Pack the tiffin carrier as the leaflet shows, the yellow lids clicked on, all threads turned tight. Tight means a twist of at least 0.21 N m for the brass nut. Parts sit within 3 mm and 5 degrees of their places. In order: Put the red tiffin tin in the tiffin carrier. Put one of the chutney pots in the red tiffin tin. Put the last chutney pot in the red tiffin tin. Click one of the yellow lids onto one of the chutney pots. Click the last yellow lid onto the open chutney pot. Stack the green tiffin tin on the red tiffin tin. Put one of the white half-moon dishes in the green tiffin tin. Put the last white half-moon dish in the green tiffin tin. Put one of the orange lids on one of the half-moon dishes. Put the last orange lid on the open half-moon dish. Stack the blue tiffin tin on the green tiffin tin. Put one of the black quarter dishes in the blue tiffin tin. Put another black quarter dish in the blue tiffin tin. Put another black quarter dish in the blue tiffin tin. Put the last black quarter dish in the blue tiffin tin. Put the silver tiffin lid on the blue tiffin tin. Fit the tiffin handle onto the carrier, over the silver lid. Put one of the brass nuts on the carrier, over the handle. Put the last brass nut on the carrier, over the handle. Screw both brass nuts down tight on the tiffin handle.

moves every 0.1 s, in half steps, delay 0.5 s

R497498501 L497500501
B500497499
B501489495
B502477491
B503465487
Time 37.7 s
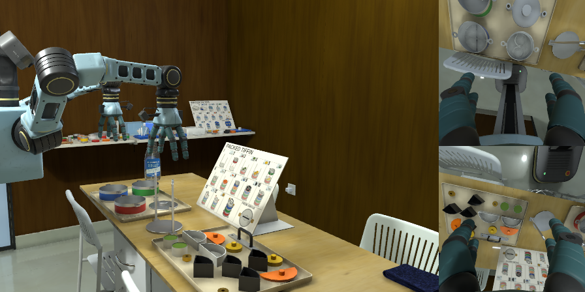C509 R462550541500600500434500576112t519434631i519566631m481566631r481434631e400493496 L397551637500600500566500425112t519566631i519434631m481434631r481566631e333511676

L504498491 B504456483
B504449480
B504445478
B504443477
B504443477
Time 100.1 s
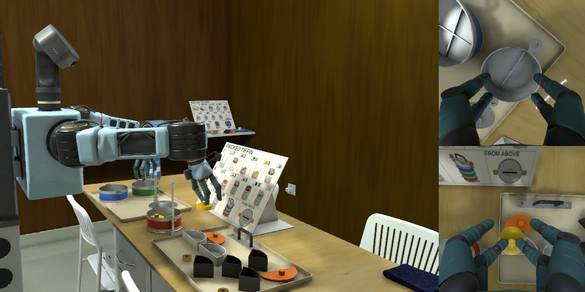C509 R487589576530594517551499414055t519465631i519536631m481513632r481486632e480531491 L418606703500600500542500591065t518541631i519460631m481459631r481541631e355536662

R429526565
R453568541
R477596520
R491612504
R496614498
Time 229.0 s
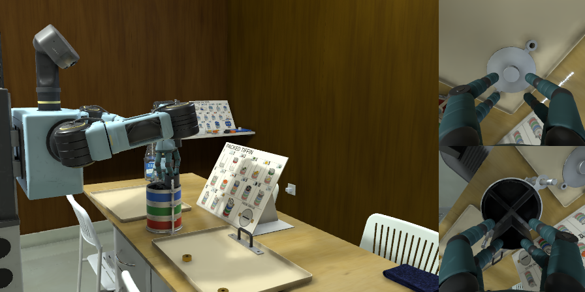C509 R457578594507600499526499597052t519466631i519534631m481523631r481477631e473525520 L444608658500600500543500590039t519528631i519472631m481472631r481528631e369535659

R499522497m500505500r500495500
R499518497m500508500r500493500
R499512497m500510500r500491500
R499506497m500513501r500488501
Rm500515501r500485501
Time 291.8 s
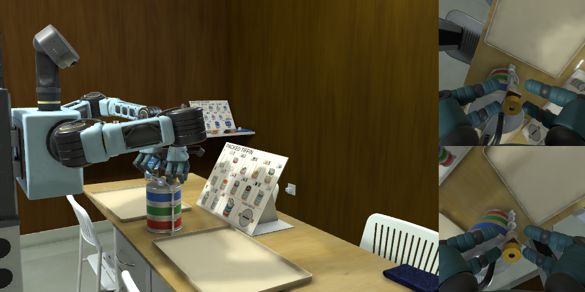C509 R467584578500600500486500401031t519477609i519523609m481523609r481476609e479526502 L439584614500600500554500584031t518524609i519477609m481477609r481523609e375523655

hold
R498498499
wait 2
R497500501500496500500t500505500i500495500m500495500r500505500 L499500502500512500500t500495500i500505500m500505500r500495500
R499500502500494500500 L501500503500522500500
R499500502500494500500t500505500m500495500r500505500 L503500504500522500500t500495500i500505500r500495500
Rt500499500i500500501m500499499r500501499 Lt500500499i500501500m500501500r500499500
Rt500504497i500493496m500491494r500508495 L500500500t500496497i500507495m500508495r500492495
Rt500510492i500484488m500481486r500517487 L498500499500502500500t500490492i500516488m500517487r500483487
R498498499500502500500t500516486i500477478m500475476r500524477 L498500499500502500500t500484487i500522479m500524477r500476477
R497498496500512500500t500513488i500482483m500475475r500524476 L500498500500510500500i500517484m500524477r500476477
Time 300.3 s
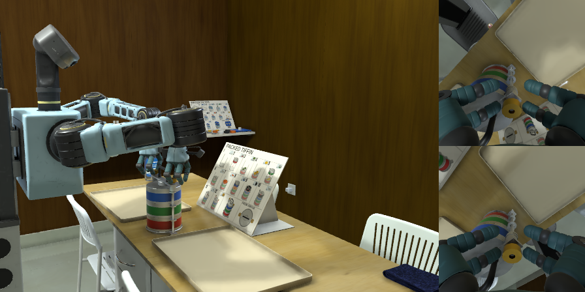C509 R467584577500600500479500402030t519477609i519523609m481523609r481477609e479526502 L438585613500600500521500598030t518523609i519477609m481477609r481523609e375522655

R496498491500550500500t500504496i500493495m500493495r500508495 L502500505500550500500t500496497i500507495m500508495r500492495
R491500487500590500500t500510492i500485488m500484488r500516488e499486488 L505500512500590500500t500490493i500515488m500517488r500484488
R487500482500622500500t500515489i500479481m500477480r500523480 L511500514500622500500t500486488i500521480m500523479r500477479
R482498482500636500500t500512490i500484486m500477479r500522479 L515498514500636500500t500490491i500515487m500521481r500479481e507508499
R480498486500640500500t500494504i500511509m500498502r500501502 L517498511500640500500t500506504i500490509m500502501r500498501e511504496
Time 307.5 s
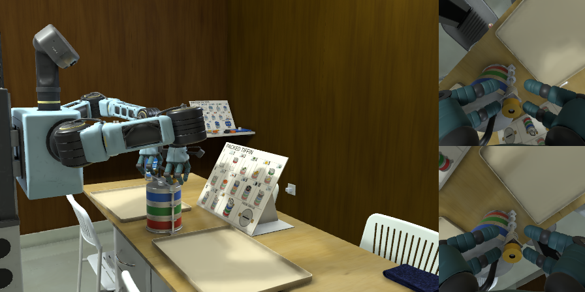C509 R467585578500600500479500402031t519477609i519523609m481523609r481477609e478525502 L438585613500600500521500598030t519523609i519477609m481477609r481524609e375522655

R496500491500550500500t500504497i500493495m500492495r500508495 L504500506500550500500t500496497i500507496m500508495r500492495
R492500485500590500500t500510492i500484488m500483487r500517487 L507500513500592500500t500491493i500514489m500516488r500484488
R487500482500622500500t500516487i500478480m500477478r500523478 L511498514500622500500t500486489i500520482m500522481r500478481e504510500
R482498482500636500500i500484485m500477478r500523478 L515498514500636500500t500490492i500514488e504508500
R480498486502640501500t500494504i500511509m500498502r500502502 L517498511501640498500t500505504i500490509m500502501r500498501e511506496
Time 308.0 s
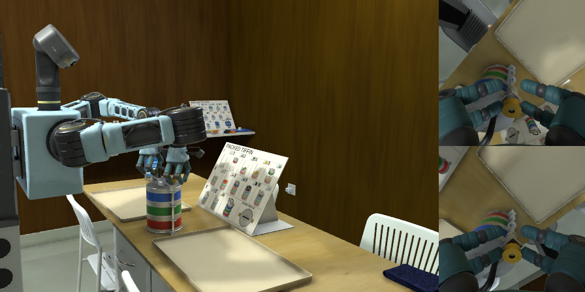C509 R467585577500600500472500404021t519481609i519518609m481520609r481480609e479525502 L438585613500600500528500596020t519518609i519482609m481480609r481520609e374523655

R477498488502642501500 L519498507501640498500e513506496
R476498495500642500500 L521498504501640498500t500507504m500503501r500498501
R477502497499634502500m500496500r500504500 L521500499500634500500m500504500
R482502500499596502500r500505499 L514500498500598500500m500505499r500496499
R489502499500554500500m500495499r500505498 L508502497i500499500r500495499
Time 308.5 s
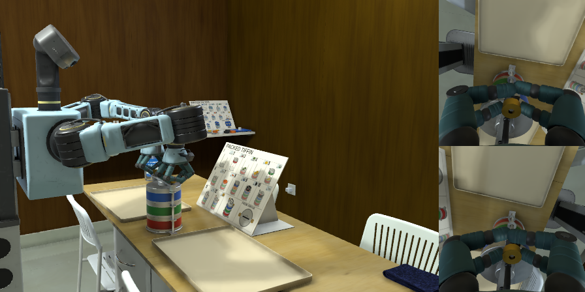C509 R464585574500600500413500451000t519491605i519503600m481518608r481482608e478524499 L440585616500600500587501549000t519509605i519496600m481482609r481518608e375524655

R496502500500520500500r500506498 Lm500506498
R498502499m500495498r500506497 Lm500506497r500494498
Rm500494498r500507497 Lm500507497
Rm500494497r500507496 Lr500493497
R499502497500494500500t500493500i500507500m500502497r500500497 L498502499500494500500t500507500i500493500m500500497r500501497
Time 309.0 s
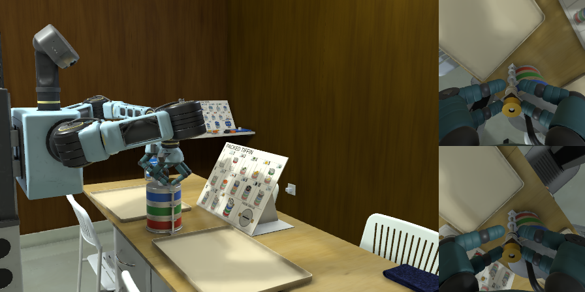C509 R460584574500600500405500530016t519484609i519516609m481518611r481481611e478522500 L444584617500600500595500470016t519516609i519484609m481481611r481519611e378526654

R501502498500486500500m500503497r500499496 L496500500500486500500m500499496r500502497
R505500498500460500500m500503497r500498496 L491500500500460500500i500494500m500498496r500503497
R513498497500422500500m500503499e501504498 L485498499503420499500r500503498
R516498499498388499500m500502500r500498499e502506496 L479498498503388499500m500498499r500503500
R520498501498370499500m500502501r500498502e502510501 L476498495500370500500m500498501r500502501
R519498507498364499500r500498502e502512505 L478500491500364500500
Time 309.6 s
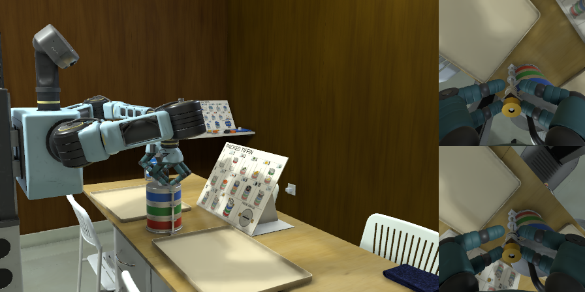C509 R460585574500600500405500530023t519480609i519519609m481519610r481480610e478522500 L444585617500600499595500470022t519520609i519481609m481480610r481519610e378526655

R519498512500362500500e503514508 L479500487500362500500m500499502e494486499
R515500514500360500500e501514512 L481498484500360500500r500500501e496484500
R513500515501360498500e502512514 L485498481500360500500e499484497
R506500514501384498500 L488498483500384500500
R503500508501426498500 L493500487500426500500
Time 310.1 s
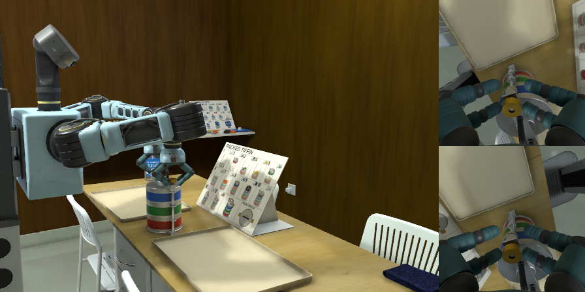C509 R464585574500600500409500458030t519477609i519523609m481523608r481477608e478523499 L441585616500600500591500542030t519523609i519477609m481478608r481523608e375525655

R501498503 L496500494
R500498500
hold
hold
Rt500505500i500495500m500495500r500505500 L498498499500504500500t500495500i500505500m500505500r500495500
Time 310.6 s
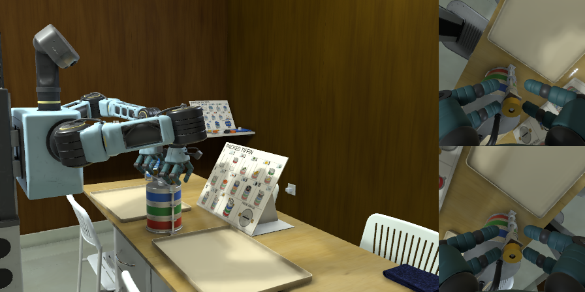C509 R466585577500600500470500404030t519477609i519523609m481523609r481477609e479525502 L438585613500600500529499596030t519523609i519477609m481477609r481523609e375522655

R499498497500502500500 L498498499500506500500
Rt500505500i500495500 L498500499500506500500t500495500i500505500m500505500r500495500
R497500496500512500500t500501500i500499500m500500501r500500501 L499500502500514500500t500499499i500503498m500503498r500497498
R496500491500550500500t500504497i500493496m500493496r500507496 L502500505500550500500t500493495i500511493m500512492r500488492
R492500485500592500500t500510492i500485488m500483488r500517488 L505500512500592500500t500488490i500518484m500520483r500480483
R487500482500624500500t500514488i500479481m500477480r500523480 L511500514500622500500t500487489i500519483m500522480r500478480
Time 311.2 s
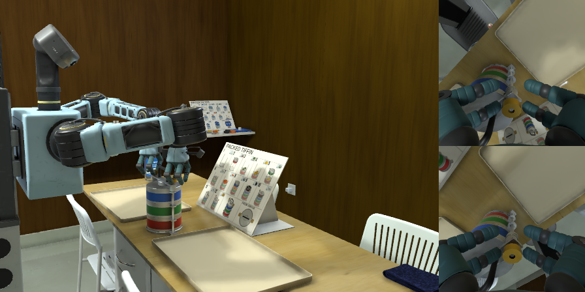C509 R467585578500600500479500402026t519479609i519521609m481521609r481479609e479526502 L438585613500600500522500598026t519521609i519479609m481479609r481521609e375522655

R482498482500638500500t500509492i500486488m500480482r500520482 L515498514500636500500t500493493i500509493m500520483r500480483
R479498485502642501500t500494504i500511509m500498501r500501501e497484492 L519498512500642500500t500507504i500488509m500502501r500498501e511508496
R477498488502644501500 L521498508500644500500i500486510m500502502r500498502e513506496
R474500494502644501500m500497501r500502501 L521498504500642500500e520506492
R477502497499638502500m500496500r500504500 L521500499500634500500m500504500e522508491
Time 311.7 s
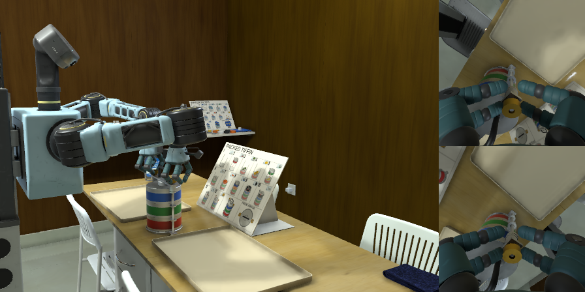C509 R466585576500600500441500419000t519490605i519505600m481518608r481483608e479525500 L439585615500600500560500580000t519509605i519496599m481482608r481518608e374524656

R482502500499598502500m500495499 L514502498501598498500m500505499r500496499
R491502500499554502500r500506499 L508502497501554498500r500495498
Rm500495498r500506498 Lm500506498
Rm500494498 Lr500494497
Rr500507497 Lm500507497
